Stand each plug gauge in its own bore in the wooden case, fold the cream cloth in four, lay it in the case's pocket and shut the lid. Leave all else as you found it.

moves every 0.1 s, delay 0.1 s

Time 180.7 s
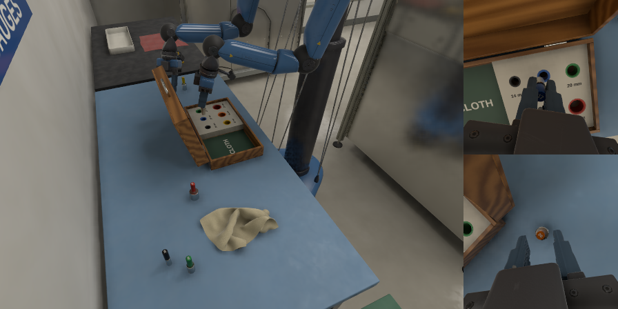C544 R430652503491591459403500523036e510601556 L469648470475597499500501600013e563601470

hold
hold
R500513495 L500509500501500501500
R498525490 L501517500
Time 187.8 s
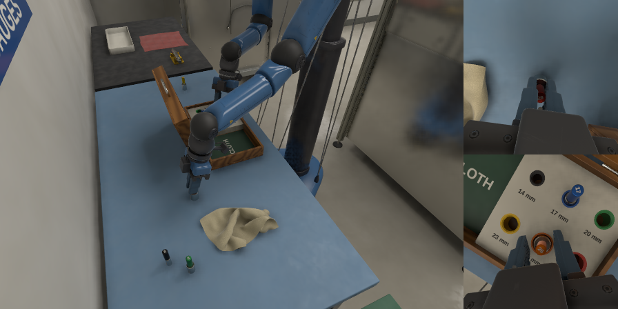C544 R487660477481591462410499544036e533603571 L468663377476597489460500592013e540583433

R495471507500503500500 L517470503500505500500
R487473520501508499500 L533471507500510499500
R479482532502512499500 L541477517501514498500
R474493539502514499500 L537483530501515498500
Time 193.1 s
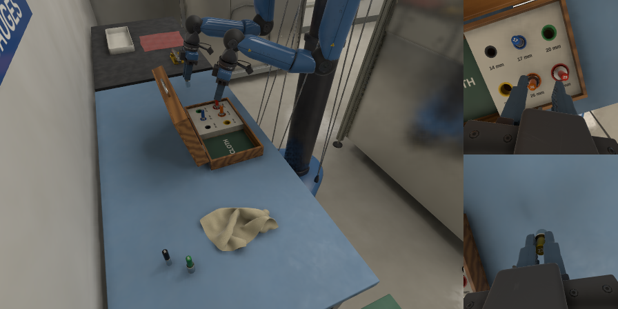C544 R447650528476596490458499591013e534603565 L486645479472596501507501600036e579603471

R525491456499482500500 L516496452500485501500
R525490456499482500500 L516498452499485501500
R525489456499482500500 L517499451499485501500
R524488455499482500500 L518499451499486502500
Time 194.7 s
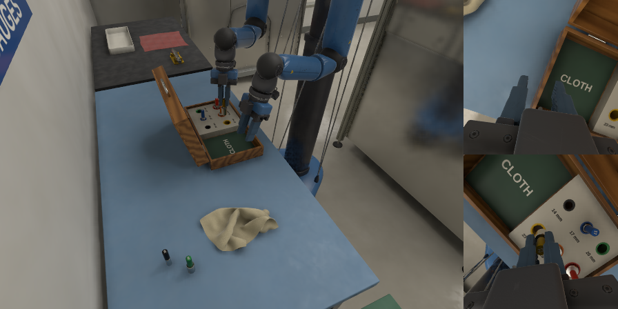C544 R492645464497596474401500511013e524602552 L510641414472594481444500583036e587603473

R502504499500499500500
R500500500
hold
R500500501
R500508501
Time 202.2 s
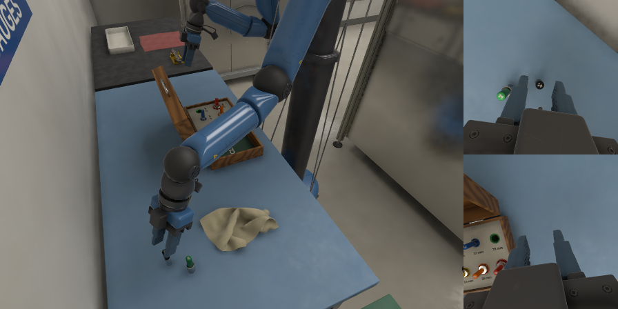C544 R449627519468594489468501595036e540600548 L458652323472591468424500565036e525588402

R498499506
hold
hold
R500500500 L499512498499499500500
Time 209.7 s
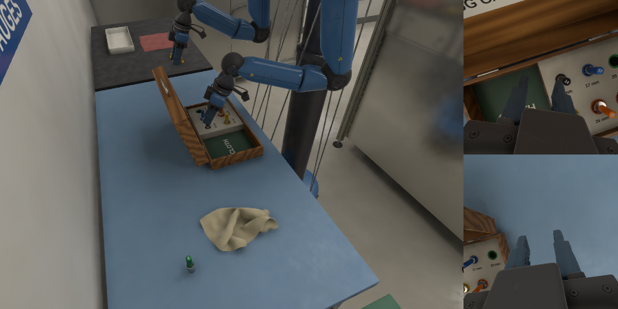C544 R438626519468594490469500595036e528603543 L477647443460592503508500600036e580601440

R501500500 L515499446500489496500
L514499446500489496500
L511500445499489497500
L509500444499488497500
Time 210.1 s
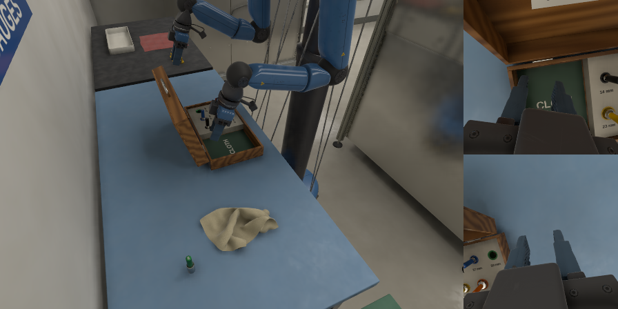C544 R438626519468594490469500595036e528603543 L484646419464593498493499600036e580601448

L508498444500488497500
L505498444500488497500
L502499444500487497500
L498501444500486498500
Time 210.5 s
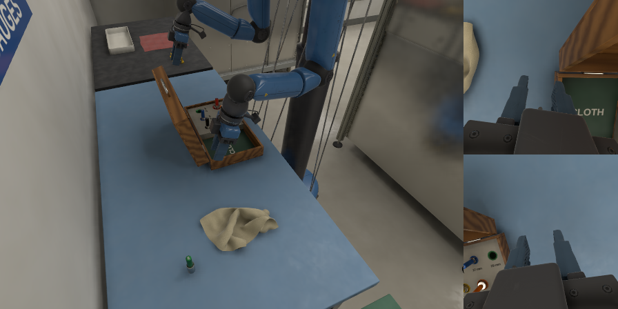C544 R438626519468594490469500595036e528603543 L487646394469595493475499597036e569602449

L494502444500485498500
L491503445500485498500
L488504446500485499500
L487504445499485499500
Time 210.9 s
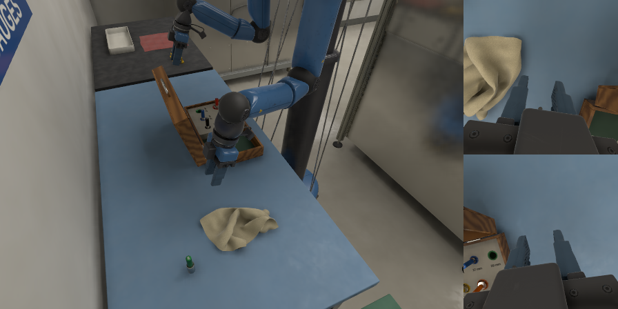C544 R438626519468594490469500595036e528603543 L484647370474596488454499589036e555603437

L487503446499485499500
L487502446500485499500
L487502446500485499500
L487501446500485499500
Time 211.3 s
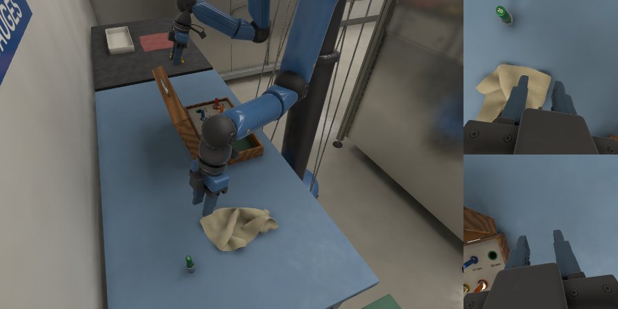C544 R438626519468594490469500595036e528603543 L479648346479596482435499576036e542600421

L488502446500485499500
L490504452500487500500
L493508462500489500500
L496508475500493500500
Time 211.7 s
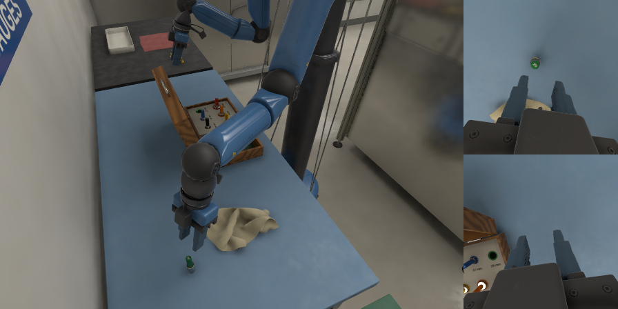C544 R438626519468594490469500595036e528603543 L474650324484596479421500561036e531590403

L498503490500497500500
L499500498
hold
hold
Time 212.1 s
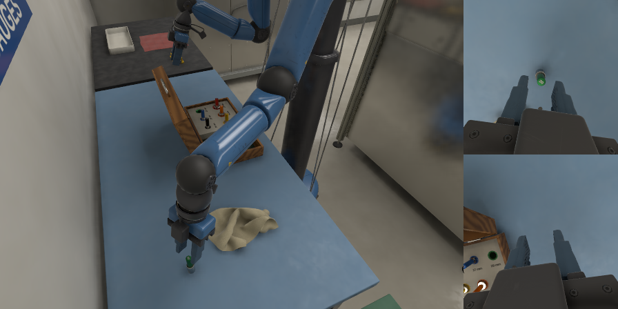C544 R438626519468594490469500595036e528603543 L474652319485597479418500557036e528586397

hold
L498514499
L497527497
L497527497
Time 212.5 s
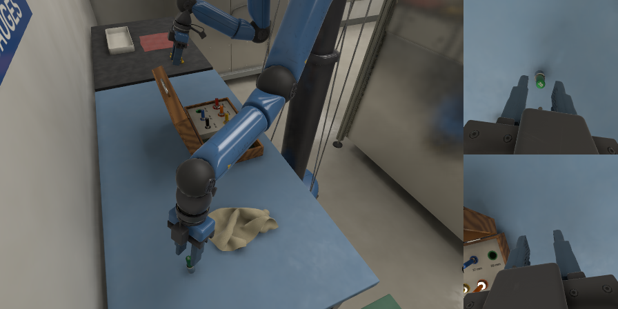C544 R438626519468594490469500595036e528603543 L473656319485597479418500557036e527585396

L498519498499501500500
L499510500
L500502500
hold
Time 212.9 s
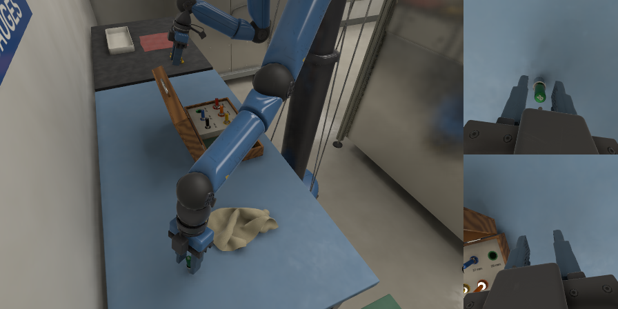C544 R438626519468594490469500595036e528603543 L472664318485596478419500558036e525582393

hold
L500500500500500500464
hold
L500500500
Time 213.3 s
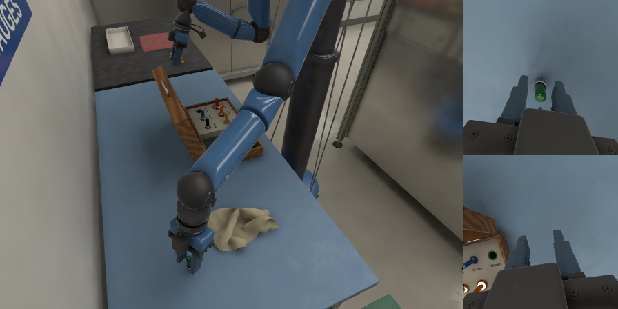C544 R438626519468594490469500595036e528603543 L472663318485596478418500558036e525582393

hold
hold
hold
L500497501
L501485505500501500500
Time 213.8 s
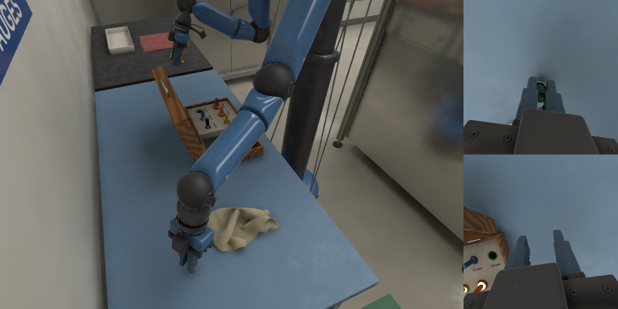C544 R438626519468594490469500595036e528603543 L472664318485596478419500558013e525582393

L502472513500502500500
L504471529500506500500
L507476544500510500500
L509482552500511500500
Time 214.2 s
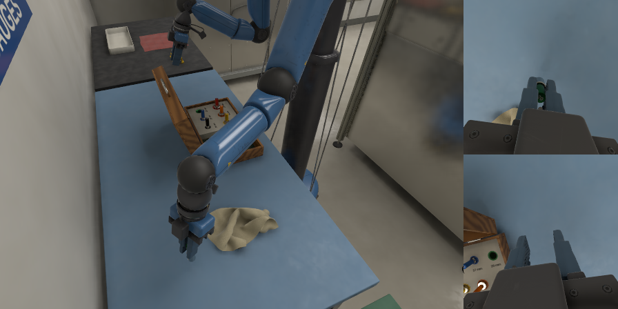C544 R438626519468594490469500595036e528603543 L473654325484596479421500562013e530589401

L510486553501512499500
L511488553501513499500
L511489553501512500500
L513490553501512500500
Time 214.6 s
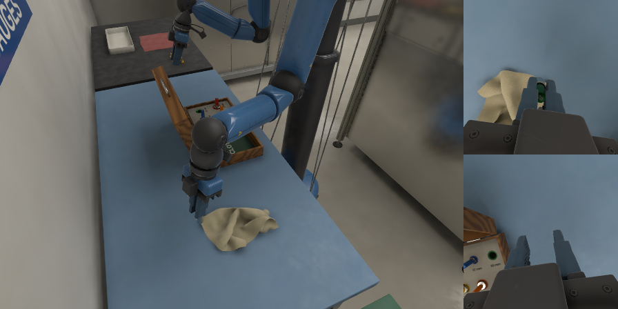C544 R438626519468594490469500595036e528603543 L477647348481596482434501575013e540599419

L515490553501513499500
L515490553501513499500
L513490553501512499500
L510489554501512499500
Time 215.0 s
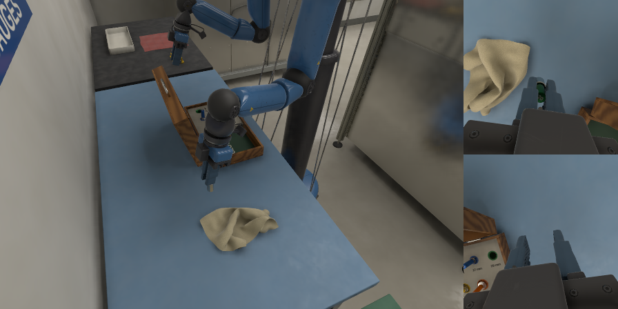C544 R438626519468594490469500595036e528603543 L483643371478597487449500586013e551603434

L507488554500512500500
L501487553500511500500
L496486553501511500500
L492486554501511500500
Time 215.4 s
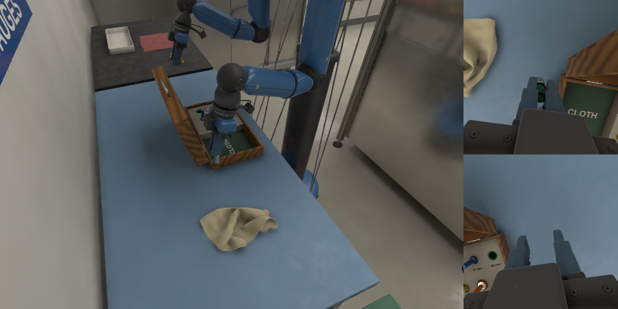C544 R438626519468594490469500595036e528603543 L486637395477597490464501593013e563603444

L489486553501510501500
L486487552501510501500
L484487552500511501500
L482488552500511501500
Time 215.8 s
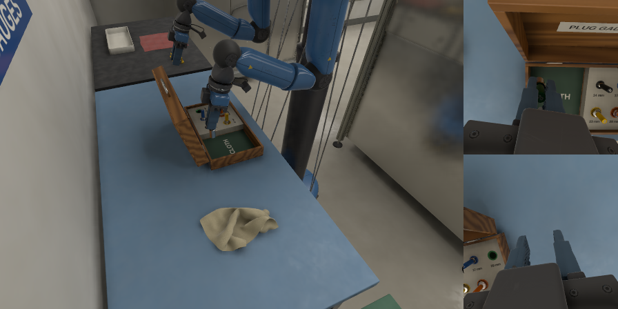C544 R438626519468594490469500595036e528603543 L481631418475597494479501598013e567603443

L482491553501511501500
L482494553501511501500
L482497554501512501500
L483502554501513501500
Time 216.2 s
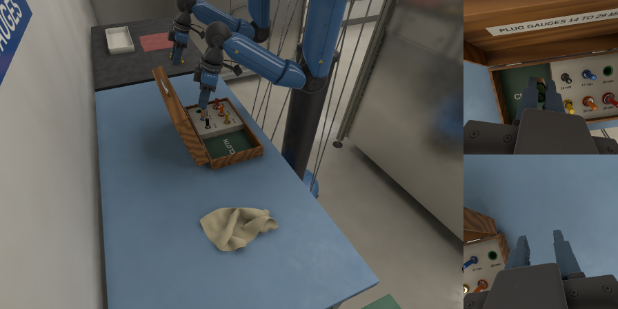C544 R438626519468594490469500595036e528603543 L473627441473596498496501600013e562603441

L484507553501514501500
L486514552501515500500
L488521551501516499500
L491528547500516499500
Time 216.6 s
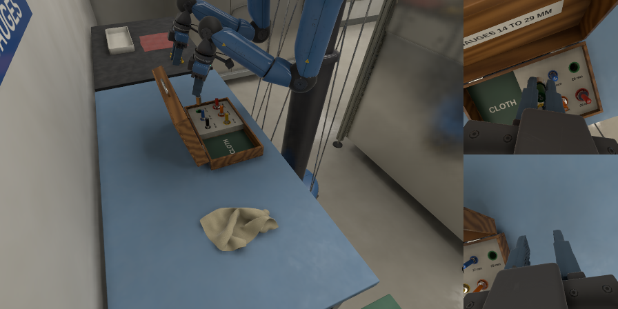C544 R438626519468594490469500595036e528603543 L466631464473596504517501599013e554603442

L493533542500516500500
L496533533501513500500
L498528522501509499500
L499516511
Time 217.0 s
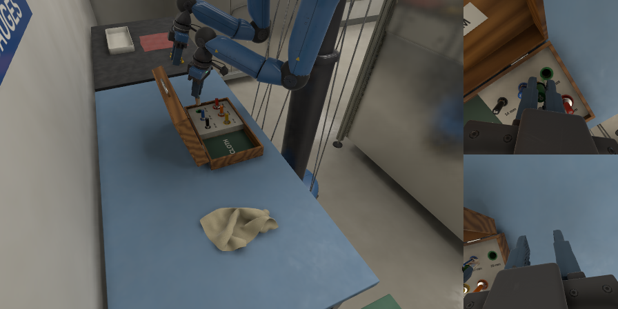C544 R438627519468594490469500595036e528603543 L463644482476597509538501592013e549603445

L500505504
hold
hold
L500510500500501501500
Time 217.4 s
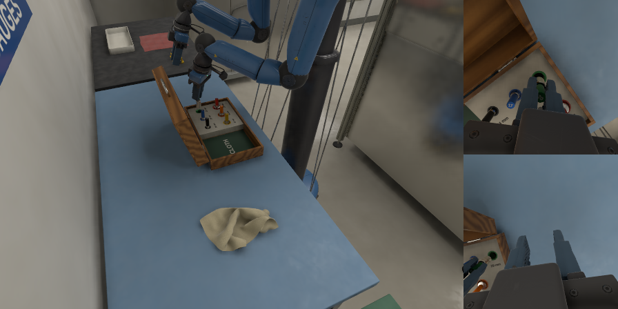C544 R438626519468594490469500595036e528603543 L463649485477597511541500591013e548603446

L499519500
L499520500
L500516500
L500514500
